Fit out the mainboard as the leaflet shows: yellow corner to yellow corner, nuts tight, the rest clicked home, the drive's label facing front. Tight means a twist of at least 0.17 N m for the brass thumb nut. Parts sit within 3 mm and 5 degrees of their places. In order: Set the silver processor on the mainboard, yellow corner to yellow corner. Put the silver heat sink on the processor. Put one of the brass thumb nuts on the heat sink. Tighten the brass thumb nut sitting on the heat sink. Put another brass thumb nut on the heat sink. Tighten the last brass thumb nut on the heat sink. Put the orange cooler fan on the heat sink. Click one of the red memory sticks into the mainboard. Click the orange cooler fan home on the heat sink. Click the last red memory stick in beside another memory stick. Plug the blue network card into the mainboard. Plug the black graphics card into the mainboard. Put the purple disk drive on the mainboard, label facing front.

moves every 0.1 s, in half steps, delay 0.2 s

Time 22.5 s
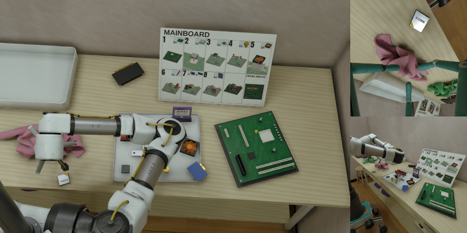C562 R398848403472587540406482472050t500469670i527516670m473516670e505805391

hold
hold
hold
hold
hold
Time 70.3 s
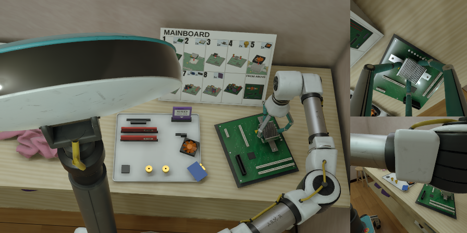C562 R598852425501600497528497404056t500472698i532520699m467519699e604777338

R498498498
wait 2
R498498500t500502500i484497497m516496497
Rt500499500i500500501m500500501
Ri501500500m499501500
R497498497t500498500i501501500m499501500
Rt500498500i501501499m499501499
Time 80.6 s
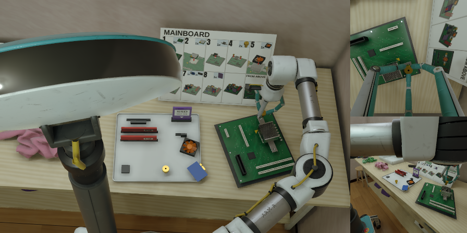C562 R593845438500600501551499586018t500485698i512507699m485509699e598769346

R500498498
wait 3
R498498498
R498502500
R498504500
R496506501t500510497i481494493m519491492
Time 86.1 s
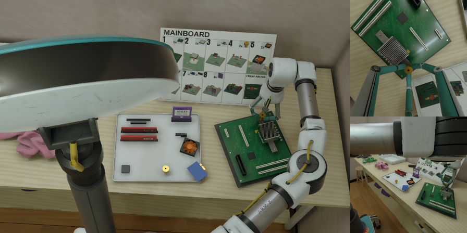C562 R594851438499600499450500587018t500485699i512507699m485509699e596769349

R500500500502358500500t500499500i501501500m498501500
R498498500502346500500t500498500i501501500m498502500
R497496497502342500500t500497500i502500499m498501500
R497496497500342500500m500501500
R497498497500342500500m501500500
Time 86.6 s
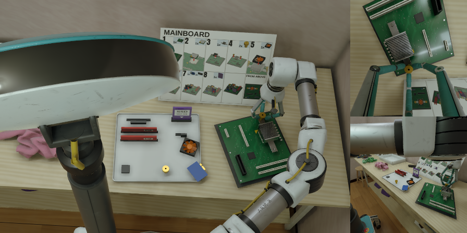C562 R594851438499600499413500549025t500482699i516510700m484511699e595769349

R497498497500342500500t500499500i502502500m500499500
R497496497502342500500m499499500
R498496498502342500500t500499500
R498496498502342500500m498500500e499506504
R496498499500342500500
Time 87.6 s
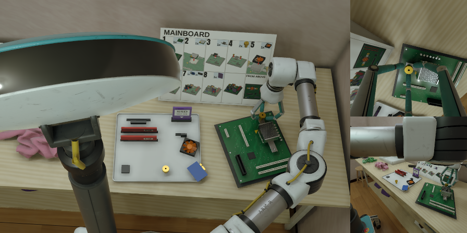C562 R594851438500600499510499401030t500479699i519511699m481510699e596771349

R497496497500342500500t500499500
R497496497500342502500
R497496497500342502500
R498498498500342502500
R498498498500342500500e497506503
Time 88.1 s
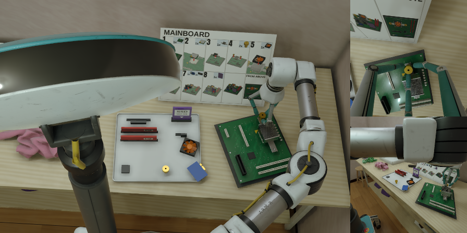C562 R594851438500600499593500463031t500478699i519511699m481510699e596772349

R498496498502342500500t500502500i498499500m501500500
R497496497502342500500t500504500i496498500m503499500
R498496498500348500500
R498498498500390500500t500504500i496498500m503498500
R498498500500436500500t500504500i496497500m503498500
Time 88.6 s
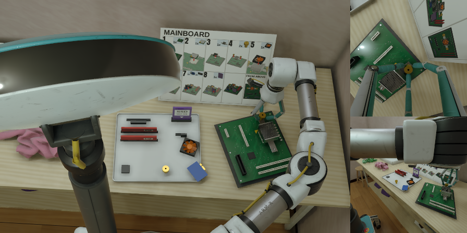C562 R594851438500600500576500565028t500480699i517510699m482510699e596772349

Rt500499500i501499500m503498501
Rt500499500m503498501
R498498498t500504499i495497498m503499499
Rt500511497i488493496m508496496
R497496497500526500500t500509497i491495497m505497497
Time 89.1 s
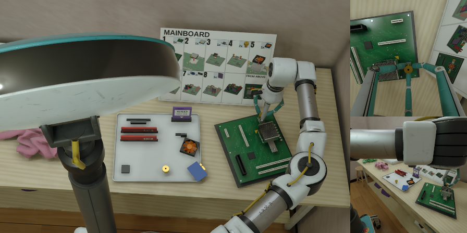C562 R594851438500600500537500593023t500481700i516509700m486508700e596773349

R498496498500572500500t500509498i491494497m507495497e495494505
R498496498500616500500t500509497i489493496m509494496
R498494498500644498500t500509497i488493496m510493496
R498496498500654498500t500511497i486493496m510492496
R498494500500658500500t500512496i484492494m512491495
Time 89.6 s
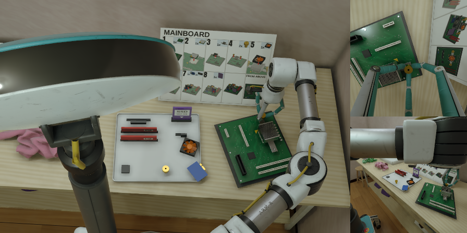C562 R594851438500600499562501578020t500483699i514507699m487508699e596772349

R498494498500658500500t500513496i483492494m513490495
R497494497500660500500i483492493m515490494
R497494497498660498500t500514496
R497494497498660498500m515489494
R497494497500658498500
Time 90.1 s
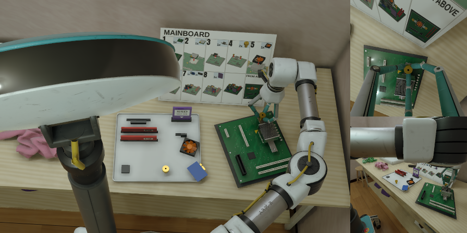C562 R594851438499600500600500494019t500484699i513507699m486508699e596772349

R497494497500658498500e497496505
R497494497500658500500
R496494499500660500500
R496492499500660500500
R496492499500660498500
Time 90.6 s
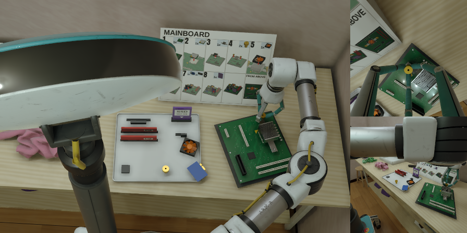C562 R594851438500600499530499405019t500484699i513507699m486508699e596771349

R496492499500658498500
R496492499500658498500e494496507
R498492500500658500500e494496507
R498492500500660500500t500512496i483490493m515487493e494496507
R498492500500660500500e494498507
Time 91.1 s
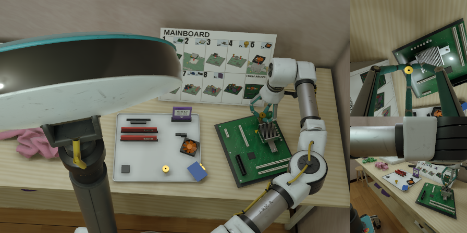C562 R594851438500600500429500429019t500485699i513508699m486508699e596770349

R496492499500660500500e494496507
R498492500500660500500e494498507
R498492500500660498500
R498492500500660498500
R498490500500658498500
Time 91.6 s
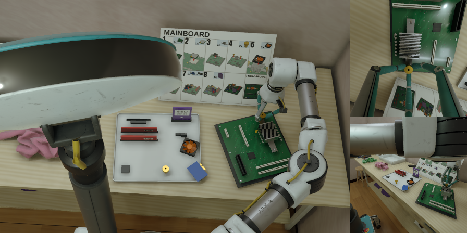C562 R594851438499600499405500531019t500484699i514507699m487508699e596769349

R498490500500606500500t500506498i491496497m507494497
R498490498500514500500t500501500i500501500m500501500
R498490498500428500500t500499500i501501500m499501500
R498492498500374500500t500499500i501501500m498501500
R498496498500352500500t500499500i502501500m498501500
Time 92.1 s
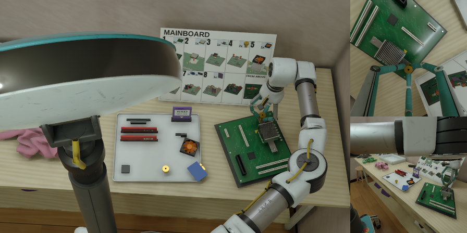C562 R594851438500600499460500592020t500483699i515507699m487508699e596768349

R498500498500344500500t500498500i502501500m498501500
R497500497500342500500i502501500m498501500
R497498497500342500500e497506503
R497498497500342500500t500499500i501501500m499501500
R497496497500340500500t500498500m499501500
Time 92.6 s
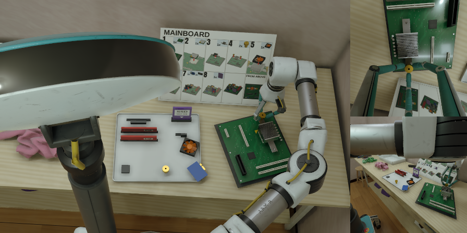C562 R594850438500600499402500520027t500480699i518510700m483510699e596769349

R497496497500340500500m499501500
R498496498502342500500m499500500
R498498498502342500500
R498498498500342502500
R498496498500342500500e497506505
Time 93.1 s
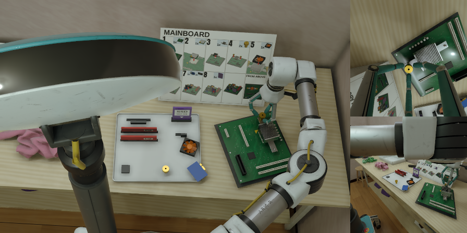C562 R594850438500600499437499422030t500478699i519511700m482511699e596770349

R498496500500342500500
R497496497502342500500
R497496497502340500500
R497498497500340500500
R498498498500342500500e495502505
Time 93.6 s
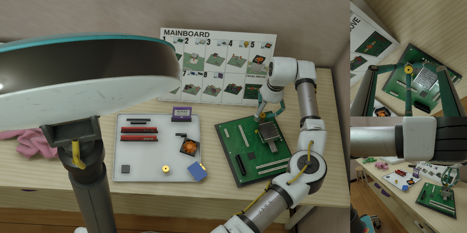C562 R594850438500600499540500408030t500478699i519511700m482511699e596771349

R498498498500342502500
R498496498500342502500
R497496497500342502500
R496496499502342500500
R496496499502342500500t500505500i495497500m504498500
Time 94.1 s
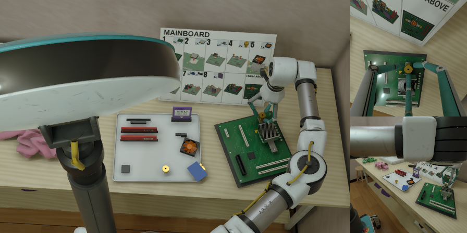C562 R594850438500600499600500493030t500478699i519511700m482511699e596771349

R498496498502342500500
R498496498500366500500t500505500i495497500
R498498498500414500500t500501500i495497500m504498500
Ri499499499m504498500
R498498498500484500500i500499499m504498500
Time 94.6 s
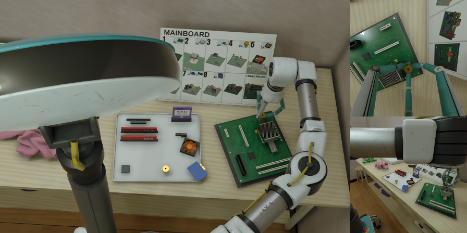C562 R594850438500600500554500584022t500482700i514509700m485509699e596772349

Rt500506498i493495497m505497498
Rt500511497i486491495m510494496
Ri485490495m510494496
R497496497500508500500t500511497i487490495m511494496
R497496497500548500500
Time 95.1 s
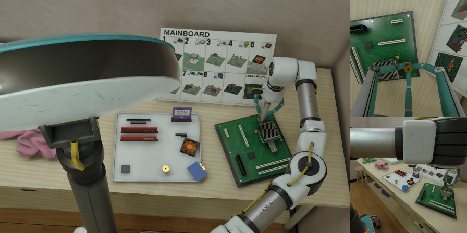C562 R594850438500600500538501593020t500483699i513509700m487508699e596772349

R497496495500596500500
R497496495500632498500t500510497i488490495m510493496e499496504
R497496497500650498500
R497496497498656498500i486490494m510491495
R497496497500658500500t500512496i484489494m512490495
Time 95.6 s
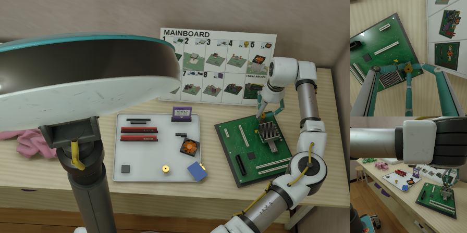C562 R594850438499600500563501577019t500484699i513509700m488509699e596772349

R497496497500658500500t500513496i482488493m514489494
R497496497500658500500t500514495m515489493
R496498499500660500500
R496498499500660500500e497498505
R496496499500660498500
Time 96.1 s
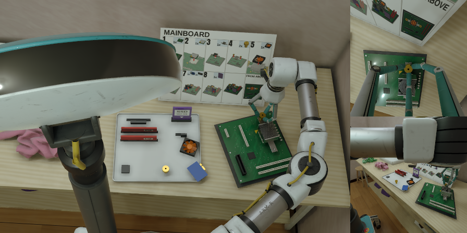C562 R594851438500600500598500482018t500484699i513508700m488508699e596772348

R496496499498658498500
R496496499498658498500
R498496500500658500500m514488494
R498496500500660500500
R498496498500660500500
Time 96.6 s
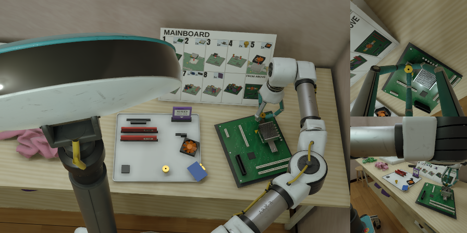C562 R594851438500600499519499402018t500484699i513509700m488509699e596771349

R498498498500660498500e497498505
R498498498500658498500
R498498498500658498500
R498498498500658500500
R498498498498660500500
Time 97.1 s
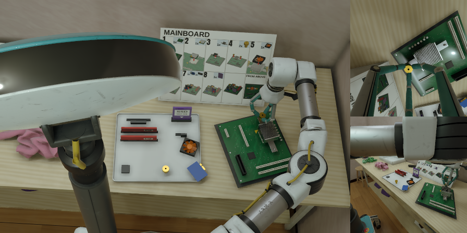C562 R594851438500600500421500438018t500484699i513509700m488508699e596770349

R498498498498660500500m514487494
R498498498498660500500e492494506
R498498498500658500500
R499498496500658498500
R499498496500642498500t500510497i487490495m511490495
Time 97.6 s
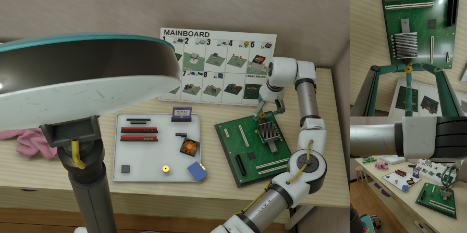C562 R594851438500600499409500542018t500484699i513509700m488508699e596769349

R499498496500562500500t500503499i495497498m504497498
R497498497500470500500t500499500i501500500m499500500
R497498497500396500500t500499500i501500500m499500500
R497496497500360500500t500498500i502500500m499501500
R498496498500346500500t500498500i502500500m499501500
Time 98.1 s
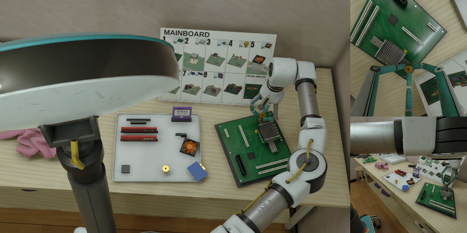C562 R594851438500600500455500590020t500483699i513510700m487509699e596768349

R498496498500342500500t500496500i503501500m498502500
R497496497500342500500t500498500i502501500
R497498497500342500500i503501500m498502500
R497498497500342500500m498501500e497504505
R498496498500342500500
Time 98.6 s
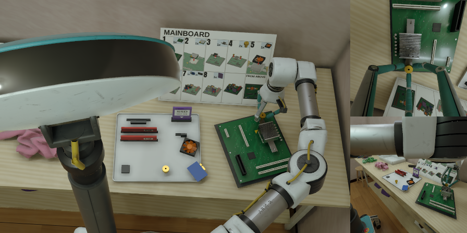C562 R594851438500600499402500520027t500479699i517511700m484510699e596770349

R498496500502340500500t500499500
R496496499502340502500i501499500
R497498497500342502500
R498496498500342500500
R497496497502342500500
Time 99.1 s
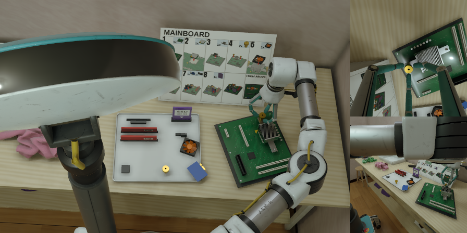C562 R594851438500600500446499416031t500478699i519511700m481511699e596770349

R497496497502342500500
R498498498502342500500e499506504
R498498498500342500500
R498496500500342500500
R497496497500340500500
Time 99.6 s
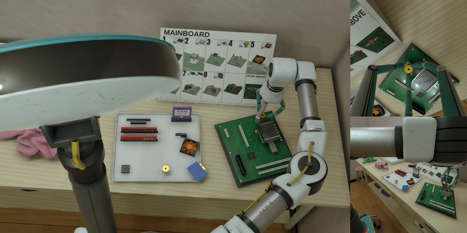C562 R594851438500600500539500408031t500478699i519511700m481511699e596771349

R497496497500340500500
R497498497500342502500
R498498498500342502500e495504503
R498498498500342502500t500502500i497499500m502498500
R498496500502342500500t500504500i495497500m504497500
